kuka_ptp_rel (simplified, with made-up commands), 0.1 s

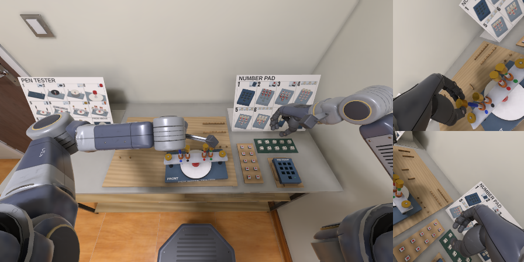R joints 81 72 -71 114 77 -77 5, 439 -294 260, 0 0 -100, 93 38 0, 18, tips 15 30 124, 24 64 125, 6 63 126, -10 41 66, -22 39 59. L joints 25 76 -86 120 41 -104 75, 415 64 218, 2 17 -98, -99 11 0, 14, tips 15 -31 124, 24 -59 125, 6 -62 126, -10 -43 56, -22 -42 51. Torso joints 621. Base. Head 0 52. Camera 109 -2 676, 62 0 -79, 0 -100 0

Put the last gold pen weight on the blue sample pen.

R: GRIP(17.7)
L: GRIP(0.5)
